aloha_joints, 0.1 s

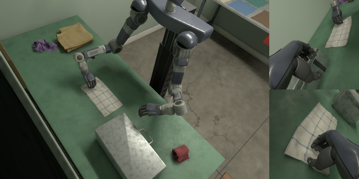R joints 19 37 -15 54 45 -96 -98, 513 -192 815, 0 -2 -100, -6 100 -2, 28, tips 15 25 124, 21 68 125, 4 68 125, -13 69 122, -28 71 109. L joints 59 21 -16 99 67 -105 -66, 419 308 973, 22 -26 -94, -61 72 -34, 45, tips 14 -17 124, 21 -77 125, 4 -77 125, -13 -77 122, -28 -79 110. Torso joints 636. Base. Camera 936 664 2041, -43 -40 -80, -77 63 10
[1.031, 0.359, -0.281, 1.725, 1.167, -1.840, -1.151, 0.47, 0.014, -0.017, 0.124, 0.021, -0.077, 0.125, 0.004, -0.077, 0.125, -0.013, -0.077, 0.122, -0.028, -0.079, 0.110, 0.333, 0.644, -0.262, 0.944, 0.779, -1.674, -1.716, 0.29, 0.015, 0.025, 0.124, 0.021, 0.068, 0.125, 0.004, 0.068, 0.125, -0.013, 0.069, 0.122, -0.028, 0.071, 0.109, 0.636, 0.000, 0.000, 0.000]

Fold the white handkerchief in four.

[1.031, 0.359, -0.282, 1.725, 1.167, -1.839, -1.150, 0.47, 0.015, -0.017, 0.124, 0.021, -0.077, 0.125, 0.004, -0.077, 0.125, -0.013, -0.077, 0.122, -0.028, -0.079, 0.110, 0.330, 0.643, -0.264, 0.942, 0.773, -1.669, -1.715, 0.20, 0.015, 0.033, 0.122, 0.021, 0.064, 0.124, 0.004, 0.065, 0.124, -0.013, 0.063, 0.122, -0.028, 0.065, 0.109, 0.636, 0.000, 0.000, 0.000]
